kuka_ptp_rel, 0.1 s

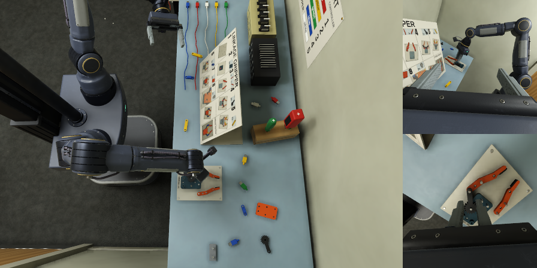R joints -5 34 -12 88 -15 56 139, 515 -270 869, 1 0 -100, 69 -72 1, 23. L joints 36 15 10 104 59 90 77, 419 200 1085, 16 -98 -7, -91 -18 37, 110. Torso joints 441. Base. Camera 542 -432 1917, 0 30 -96, 100 -3 -1

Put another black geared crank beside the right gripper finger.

; hold
